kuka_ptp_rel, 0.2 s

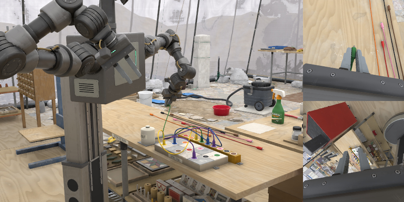R joints 146 85 -96 138 -79 36 34, 357 -361 501, 37 47 -80, -70 -42 -57, 24. L joints 31 99 -82 126 -84 -28 80, 42 644 175, -48 40 -78, 71 70 -7, 13. Torso joints 911. Base. Camera 882 -1325 659, -42 88 -21, 90 43 -2

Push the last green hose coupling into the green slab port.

R: PTP_REL {A1 0.16, A2 0.20, A3 0.06, A4 0.27, A5 -0.05, A6 0.09, A7 0.11}
L: PTP_REL {A1 -6.35, A2 -0.27, A3 12.11, A4 4.09, A5 1.48, A6 4.94, A7 0.88}
L: GRIP(0.0)
